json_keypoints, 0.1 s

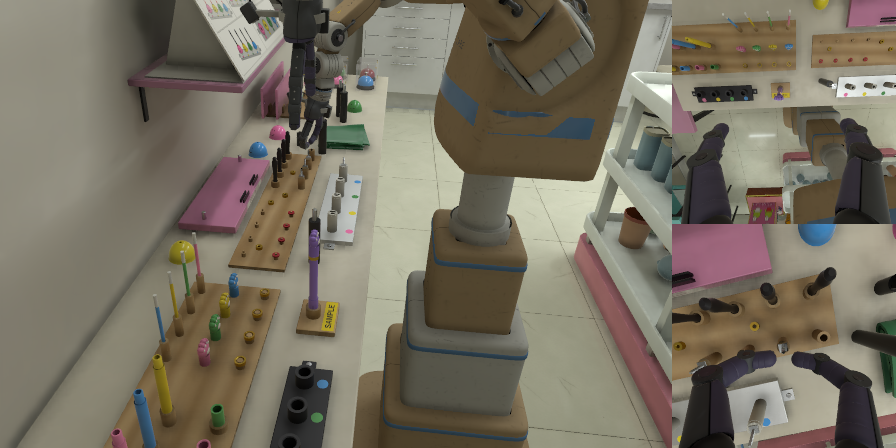R 426 -380 77, 20 -5 -98, -26 -97 0, 15, tips 0 -16 130, 0 16 131. L 341 224 409, 0 0 -100, 0 -100 0, 126, tips 0 75 146, 0 -74 147. Base. Camera 214 1003 677, 8 -85 -52, -99 -11 3
{"right": {"points": [401.9, -373.3, 194.3, 430.8, -363.0, 77.0, 421.6, -396.7, 77.0], "thumb": [0.0, -16.0, 129.7], "index": [0.0, 15.5, 130.7]}, "left": {"points": [341.6, 224.3, 528.9, 341.4, 151.3, 408.9, 341.4, 297.4, 409.0], "thumb": [0.0, 74.6, 146.0], "index": [0.0, -74.0, 146.6]}, "base": [0.0, 0.0, 0.000]}

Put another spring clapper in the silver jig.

{"right": {"points": [402.4, -373.2, 192.0, 431.3, -362.7, 74.7, 422.0, -396.9, 74.7], "thumb": [0.0, -15.9, 130.3], "index": [0.0, 16.1, 130.3]}, "left": {"points": [341.4, 224.3, 529.0, 341.3, 151.3, 409.0, 341.3, 297.4, 409.0]}, "base": [0.2, 0.3, 0.000]}
